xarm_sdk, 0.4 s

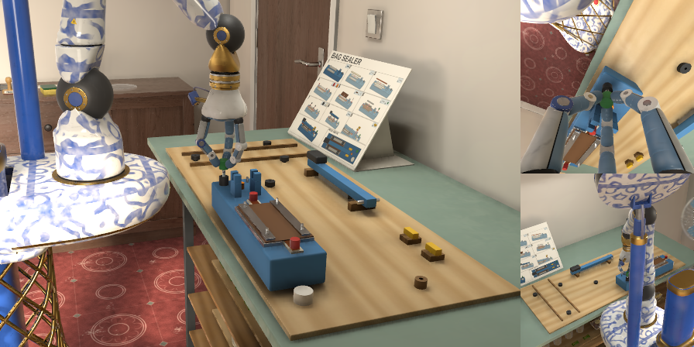R 316 -134 124, -1 0 -100, 100 -1 -1, 14, tips 0 -16 146, 13 7 146, -13 7 146. Base. Camera 12 -1195 470, 32 89 -32, 94 -33 2
arm.set_servo_cartesian([316.2, -134.3, 123.6, -179.4, 0.0, 89.6])
arm.set_gripper_position(84)
arm.move_thumb(0.0, -16.2, 145.6)
arm.move_index(12.5, 7.0, 145.8)
arm.move_middle(-12.7, 7.0, 145.6)
base.move(0.0, 0.0, 0.0)

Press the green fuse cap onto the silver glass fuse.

arm.set_servo_cartesian([316.2, -134.1, 116.0, -179.4, 0.0, 89.6])
arm.set_gripper_position(1)
arm.move_thumb(0.0, -5.4, 140.6)
arm.move_index(-2.0, -1.3, 137.4)
arm.move_middle(1.1, -1.1, 137.5)
